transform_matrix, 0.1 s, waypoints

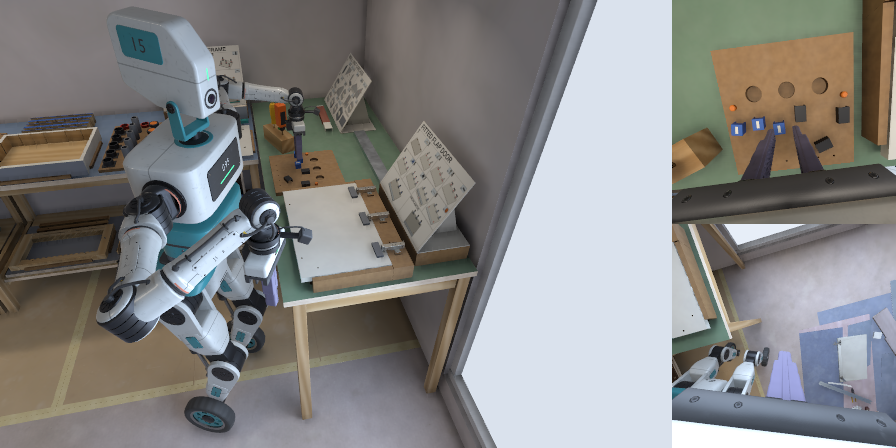R 378 -340 279, 0 0 -100, 0 -100 0, 0. L 173 628 74, 0 0 -100, 42 -91 0, 33. Base. Camera 636 -933 1028, -14 76 -64, 98 19 1
right matrix: 1.000 0.000 0.002 0.378 0.000 -1.000 -0.002 -0.340 0.002 0.002 -1.000 0.279; gripper: 0.000
left matrix: 0.907 0.421 0.000 0.173 0.421 -0.907 -0.005 0.628 -0.002 0.004 -1.000 0.074; gripper: 0.033
base: 0.000 0.000 0.000

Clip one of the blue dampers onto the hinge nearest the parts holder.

right matrix: 1.000 0.000 0.000 0.379 0.000 -1.000 0.000 -0.340 0.000 0.000 -1.000 0.279
left matrix: 0.903 0.429 0.000 0.166 0.429 -0.903 0.004 0.637 0.001 -0.004 -1.000 0.062
